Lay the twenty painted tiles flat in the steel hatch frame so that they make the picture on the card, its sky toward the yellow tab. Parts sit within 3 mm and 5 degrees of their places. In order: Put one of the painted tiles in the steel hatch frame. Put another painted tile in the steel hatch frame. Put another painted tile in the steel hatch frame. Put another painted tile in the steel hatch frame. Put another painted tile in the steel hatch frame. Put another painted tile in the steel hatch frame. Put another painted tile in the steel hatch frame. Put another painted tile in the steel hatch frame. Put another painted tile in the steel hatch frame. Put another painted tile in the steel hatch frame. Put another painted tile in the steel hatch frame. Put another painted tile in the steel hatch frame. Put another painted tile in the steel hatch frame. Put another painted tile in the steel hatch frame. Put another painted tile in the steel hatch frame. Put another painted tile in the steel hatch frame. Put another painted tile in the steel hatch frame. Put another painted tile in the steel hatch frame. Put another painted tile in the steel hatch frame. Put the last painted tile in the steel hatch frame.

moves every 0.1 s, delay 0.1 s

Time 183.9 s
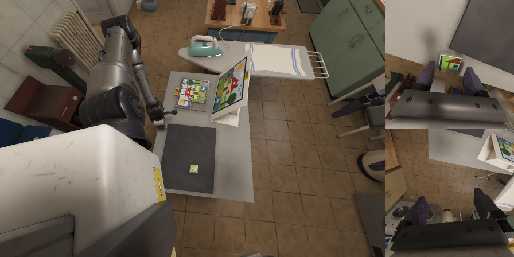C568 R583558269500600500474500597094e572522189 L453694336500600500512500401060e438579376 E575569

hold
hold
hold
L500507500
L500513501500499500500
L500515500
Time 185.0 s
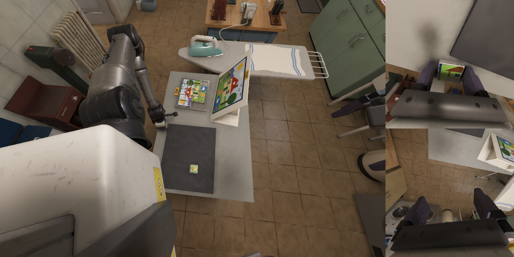C568 R583558269500600500474500597094e572522189 L453701336500600500513500401060e439585375 E575569

hold
L500500501500500500476
hold
L500500500
hold
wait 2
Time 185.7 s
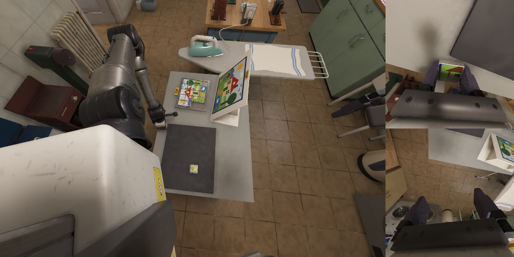C568 R583558269500600500474500597094e572522189 L453701336500600500513500401045e439585375 E575569

hold
hold
L501496501500499500500
L502488503500496500500
L507482506500489500500
L512481509499478500500
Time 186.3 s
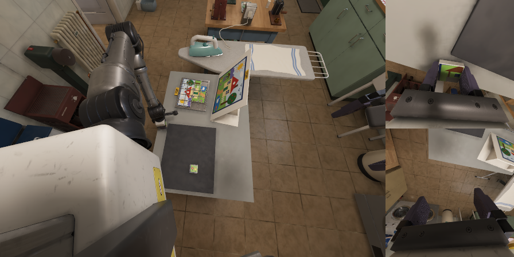C568 R583558269500600500474500597094e572522189 L454697337500600500520500402045e438581376 E575569

L518484512499468499500
L523486516499461499500
L526489518499459499500
L527492519499459499500
L528495519499459499500
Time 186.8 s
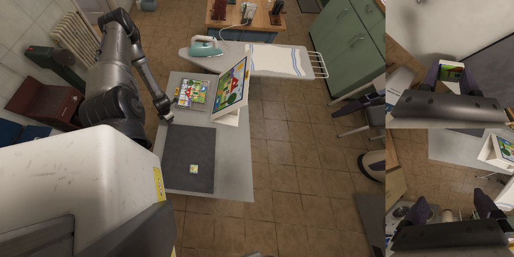C568 R583558269500600500474500597094e572522189 L466691345502600499575498434045e438574376 E575569

L528497520499458499500
L529498520500458499500
L528499520500459499500
L528500519500459498500
L528500520500458498500
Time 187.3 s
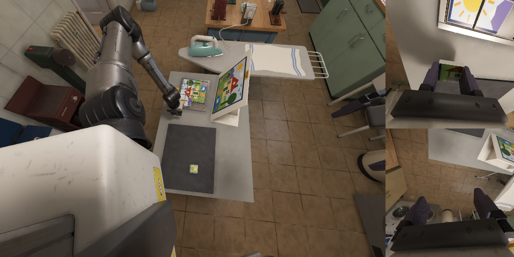C568 R583558269500600500474500597094e572522189 L480690355505600500600495503045e440575377 E575569

L528500520500458499500
L528500520501459499500
L528501520501459499500
L527501520501458499500e513509501
L527501520501458499500
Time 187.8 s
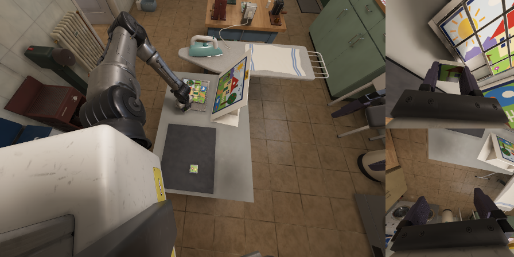C568 R583558269500600500474500597094e572522189 L494690365505600505571493570045e444580377 E575569

L528502521502459499500
L523504518501462500500
L520505514501469499500
L514505510501478499500
L507505506501488500500
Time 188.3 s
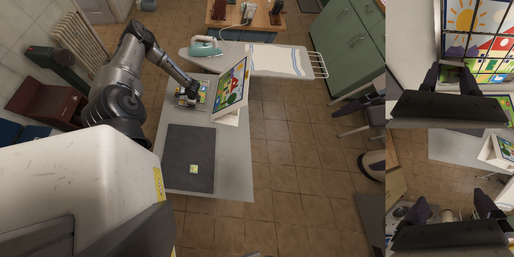C568 R583558269500600500474500597094e572522189 L505692373502600509522491597045e449585377 E575569

L502504502501495500500
L500504501
L500503500500500500500
L500502500
hold
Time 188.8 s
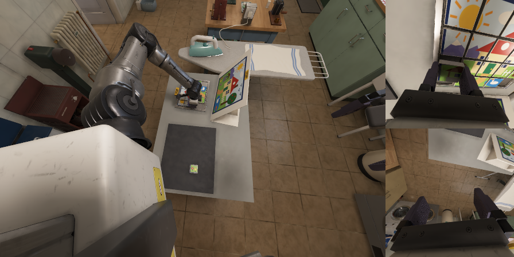C568 R583558269500600500474500597094e572522189 L506694374501600510515490598045e451588376 E575569

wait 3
L500503500
L500506499
L500508499
L500507499
L500505501
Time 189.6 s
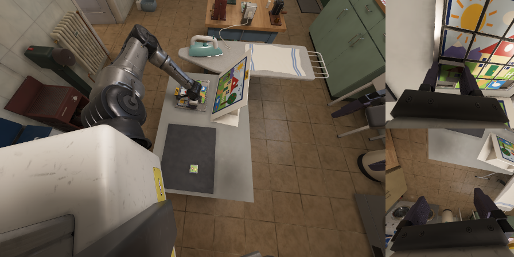C568 R583558269500600500474500597094e572522189 L506696374501600509515490598045e452590376 E575569

L499504501
L500503501
L500502500
hold
hold
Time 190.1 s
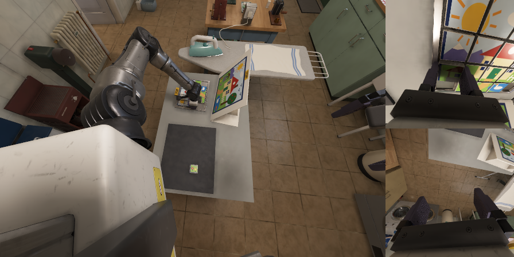C568 R583558269500600500474500597094e572522189 L506698374501600510515490598045e453590376 E575569

L500500500500500500515
hold
hold
hold
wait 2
L500499499
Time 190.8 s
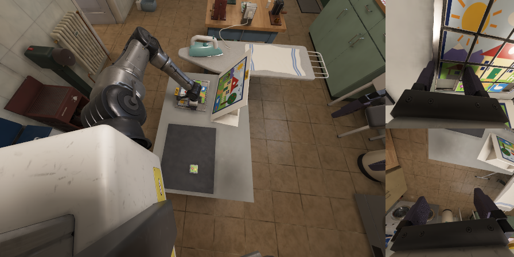C568 R583558269500600500474500597094e572522189 L506698374501600510515490598060e453590376 E575569

L500491495
L500483487
L499480472499499500500
L499482456498499500500
L500487441498499500500
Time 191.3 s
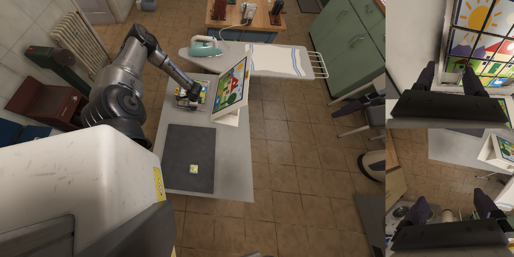C568 R583558269500600500474500597094e572522189 L506692366501600509514491599060e451587376 E575569

L500492434498499500500
L499496430498498501500
L499498429498498501500
L499499429498499500500e519532490
L499500429498499500500e522536487
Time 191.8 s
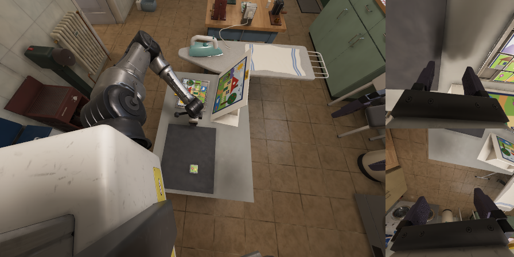C568 R583558269500600500474500597094e572522189 L506688332500600506512494599060e456598373 E575569

L499500430498498500500e524540482
L499501430498498501500
L499501430498499500500
L500502429498499500500
L499502429498499500500
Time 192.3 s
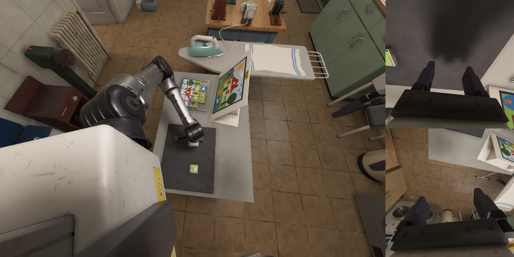C568 R583558269500600500474500597094e572522189 L505689296500600503509497600060e468621361 E575569

L499503432498499500500e526544456
L499504442498499500500e522536460
L500505455e516527466
L499505473499499501500
L499505487
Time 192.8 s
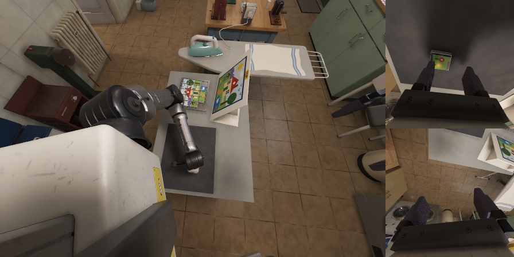C568 R583558269500600500474500597094e572522189 L505690268500600500507500600060e477636344 E575569

L500504497
L500503499
L500502499
L500502500
hold
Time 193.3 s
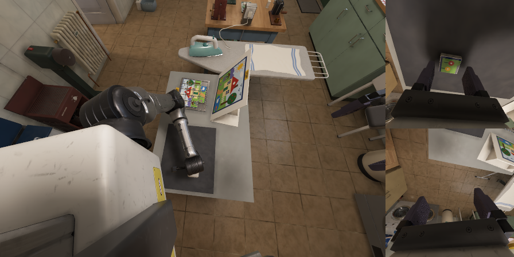C568 R583558269500600500474500597094e572522189 L505692265500600500507500600060e478639341 E575569

hold
hold
L501506500
L501512500500500499500
L501514499
L500512499
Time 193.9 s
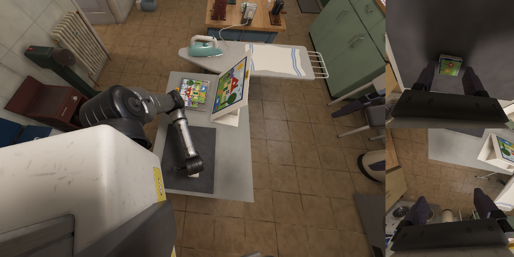C568 R583558269500600500474500597094e572522189 L505695265500600500507500600060e477639341 E575569

L500509500
L500506500
L500502500
hold
hold
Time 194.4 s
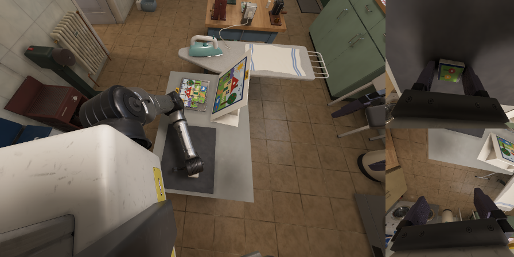C568 R583558269500600500474500597094e572522189 L506699264500600500507500600060e477640340 E575569

hold
L500500500500500500476
hold
hold
hold
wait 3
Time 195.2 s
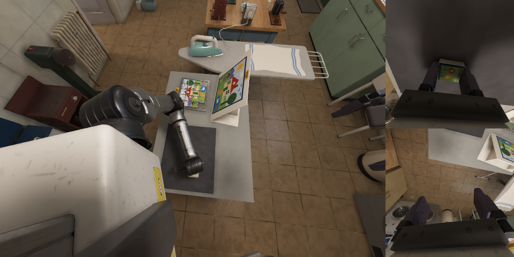C568 R583558269500600500474500597094e572522189 L505699265500600500507500600045e477640340 E575569

hold
L500495503500499500500
L500487508501497500500
L502482521501492501500
L505481537501486501500
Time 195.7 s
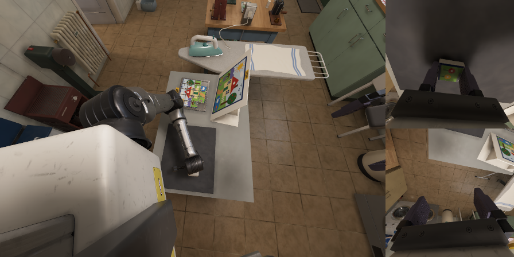C568 R583558269500600500474500597094e572522189 L506696267500600500504500600045e476639341 E575569

L507484553501479500500e482471537
L508489563502475500500e478465539
L509494568502473501500e476462537
L509497569502473501500e475461533
L509499569502473500500e477463528
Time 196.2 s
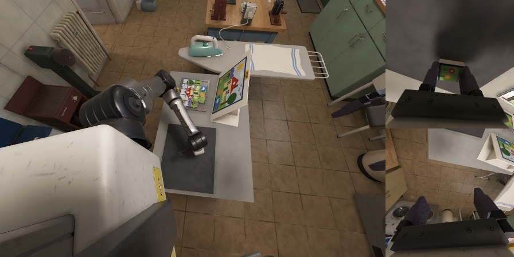C568 R583558269500600500474500597094e572522189 L509690296498600503464497593045e467625358 E575569

L509500569502473500500e480464524
L509500570502473501500
L510500570501472501500
L509500570501472501500
L509501569501473501500
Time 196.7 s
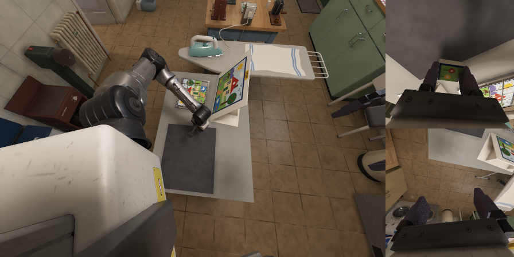C568 R583558269500600500474500597094e572522189 L514690335495600504422494562045e456604371 E575569

L509502569501473502500
L510502569501473502500
L508503562501475501500
L507505551501480501500
L504507534501486501500
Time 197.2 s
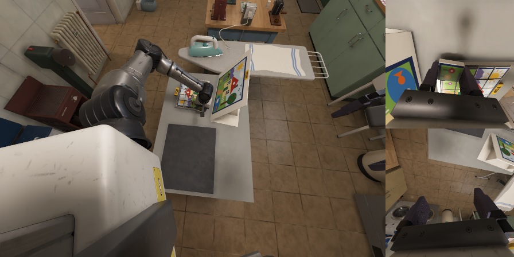C568 R583558269500600500474500597094e572522189 L518691367491600501403491522045e455600373 E575569

L503507518501492501500
L501506507
L500505502
L499503500
L499502500
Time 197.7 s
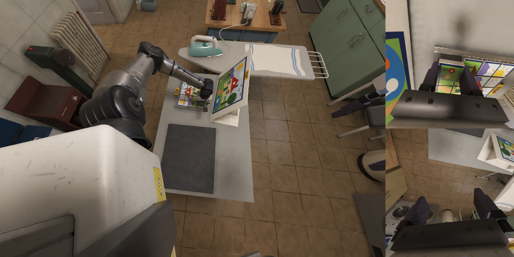C568 R583558269500600500474500597094e572522189 L519694373490599501402490515045e456602372 E575569

hold
hold
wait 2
L501503499
L501506499500500499500
L501508499
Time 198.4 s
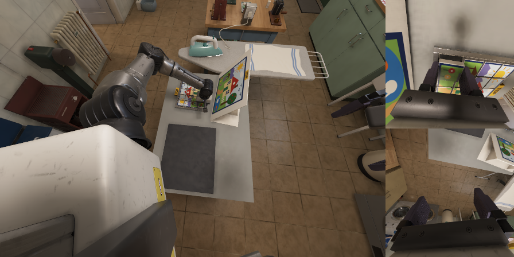C568 R583558269500600500474500597094e572522189 L519695372490600502402490515045e457603372 E575569

L500507500
L500505500
L499504500
L499503500
L500502500
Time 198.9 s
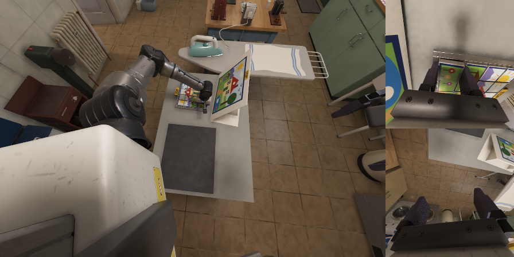C568 R583558269500600500474500597094e572522189 L519698372491600502402491515045e457604371 E575569

hold
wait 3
L500500500500500500515
hold
hold
hold
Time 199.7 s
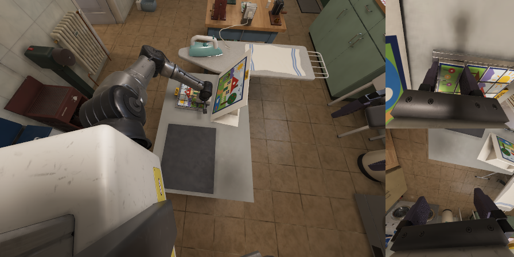C568 R583558269500600500474500597094e572522189 L519698372491600502402491515055e457604371 E575569

hold
hold
L499496498
L497488494500501500500
L491481485501503499500
L483480471501506498500
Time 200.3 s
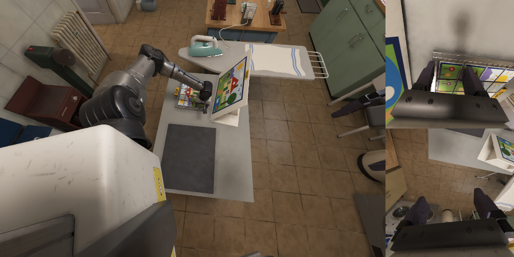C568 R583558269500600500474500597094e572522189 L519696371491600502402491515060e456603372 E575569

L475485458501509497500
L471490449501511497500
L469494445501512497500e488488503
L467497444501512497500
L467498444501512496500
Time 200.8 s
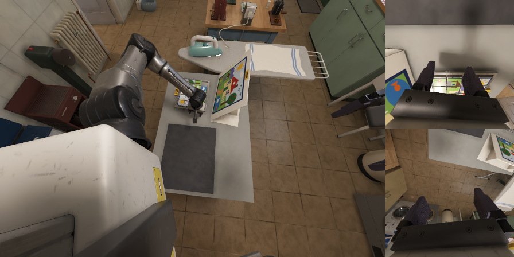C568 R583558269500600500474500597094e572522189 L507689350496600505405495530060e448595374 E575569

L467499443501512496500
L468499443500513496500
L468500443500513497500
L468500444500512497500
L468500443500512496500
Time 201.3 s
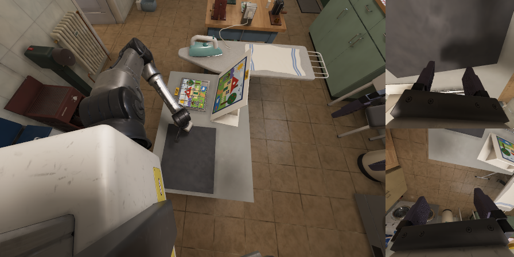C568 R583558269500600500474500597094e572522189 L490688321505600507414500551060e444599372 E575569

L468500443500512496500
L468501443500512496500
L468501443500512496500e488538473
L468501443500512496500e487537470
L468501444500512496500e485537466
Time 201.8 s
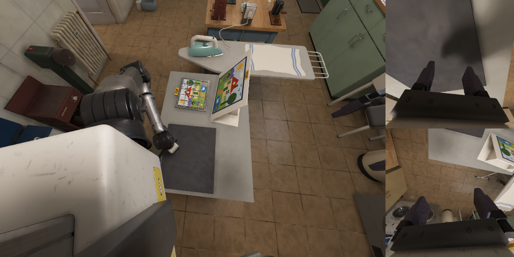C568 R583558269500600500474500597094e572522189 L474689292513599505427506568060e437617361 E575569

L467501443499512496500e483535463
L467502443499512497500
L468502443499512497500
L471504448499511497500
L476506457499509497500
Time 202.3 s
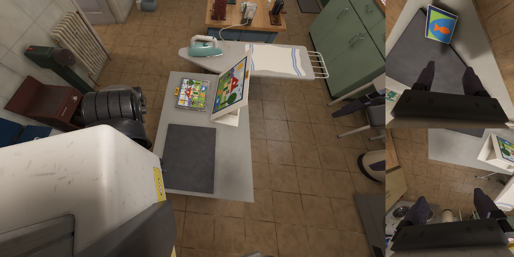C568 R583558269500600500474500597094e572522189 L456689260521598500446511583060e427637337 E575569

L484507472499506498500e496512478
L492507485499504499500
L497506495
L499504499
L500503500
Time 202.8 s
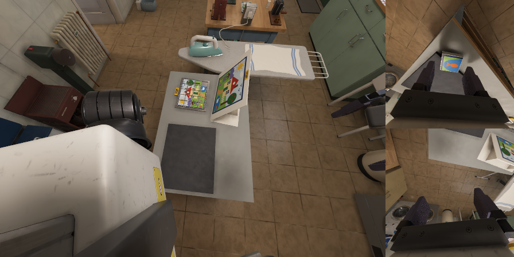C568 R583558269500600500474500597094e572522189 L449693249523597497453514587060e426640331 E575569

hold
hold
hold
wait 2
L501506501
L502512501500500501500
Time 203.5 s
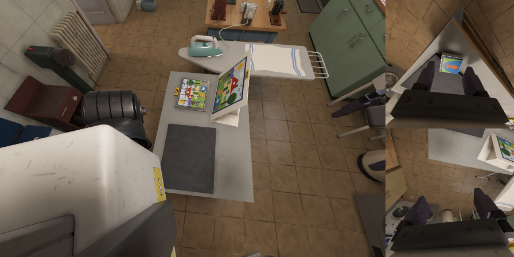C568 R583558269500600500474500597094e572522189 L450694249523597497453514587060e426640331 E575569

L503515501
L503512500
L501508500
L500505499
hold
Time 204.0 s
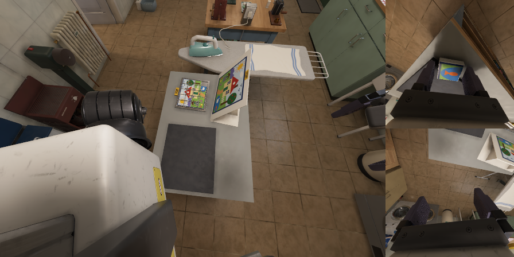C568 R583558269500600500474500597094e572522189 L451699250522597497453513587060e427641330 E575569

hold
hold
L500500500500501500476
hold
hold
hold
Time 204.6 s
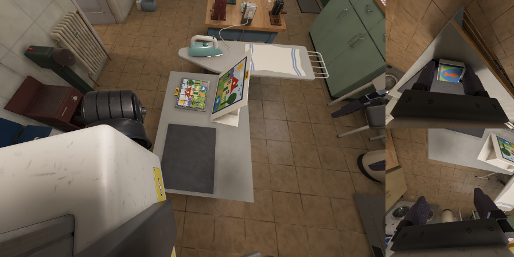C568 R583558269500600500474500597094e572522189 L451700250522597497454513588055e428641330 E575569

hold
hold
L500498501
L502490504500499501500
L504482510500496501500e501495510
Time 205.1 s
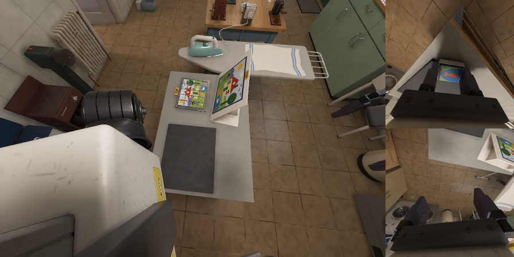C568 R583558269500600500474500597094e572522189 L451699250522597497454513588045e428641331 E575569

L510477524500490502500
L517477539500483502500
L523480552501478502500
L525484559501476502500e506467541
L526488562501475503500e510463543
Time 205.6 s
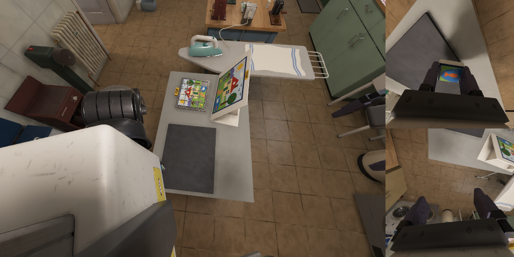C568 R583558269500600500474500597094e572522189 L459688270518598503429511570045e428630346 E575569

L528490563500474503500e512459542
L528491563500474503500e512456539
L527492563500475503500e513453537
L527492563500475502500e514451534
L527492562499474502500
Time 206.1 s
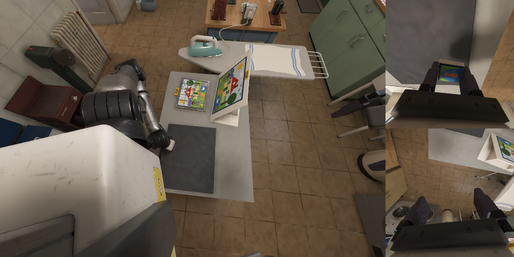C568 R583558269500600500474500597094e572522189 L473683303510599509405506531045e435607366 E575569

L526492562499474503500
L526492562498475503500
L527492562498475502500
L527492562498475502500
L527492561498474502500
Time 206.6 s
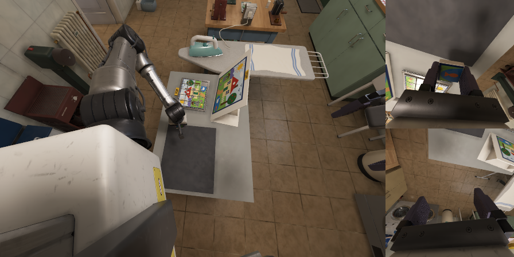C568 R583558269500600500474500597094e572522189 L487679334501600509401502485045e440584375 E575569

L527492561498474502500
L527493561498475501500
L527493562498475501500
L527493562498474501500
L528493561497474501500
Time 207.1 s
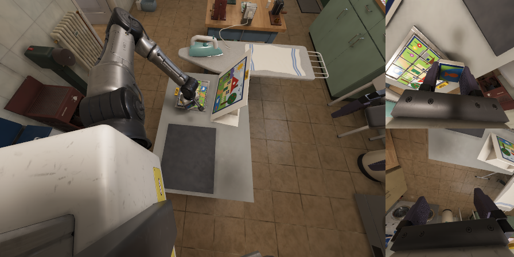C568 R583558269500600500474500597094e572522189 L501675366496600503418498443045e442577377 E575569

L528494560497475501500
L528494561497475500500
L528494561498475500500
L528494561498474500500
L528494561498474500500
